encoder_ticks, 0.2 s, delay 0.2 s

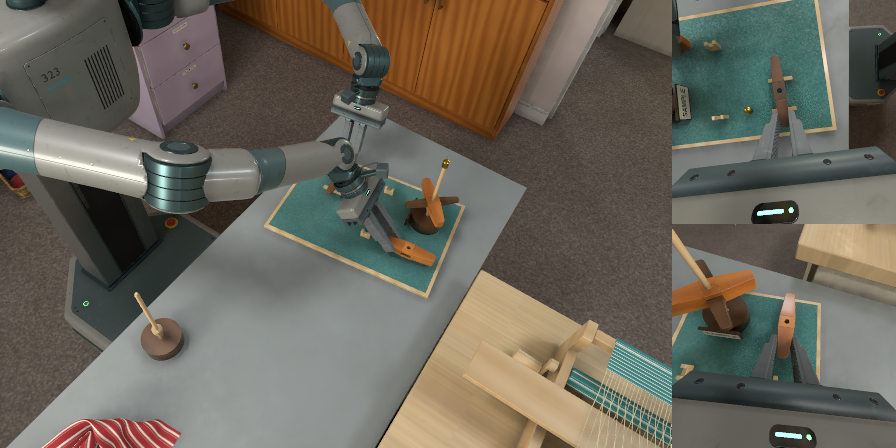R joints 92 -15 -118 63 -117 57 88, 759 210 43, 62 8 -78, 13 -99 0, 25. L joints 80 70 -91 108 -82 67 -48, 545 362 47, 5 -35 -94, -99 -13 0, 17. Torso joints 683. Base. Camera 947 -419 998, -27 51 -82, 84 54 6
3100,1880,701,2765,719,2692,3049,25,2958,2840,1016,3275,1118,2809,1503,17,683,0,0,2048

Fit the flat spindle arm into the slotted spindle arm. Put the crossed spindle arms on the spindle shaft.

3186,2023,726,2977,720,2637,2966,15,2999,2817,1014,3335,1095,2734,1747,1,679,0,0,2048
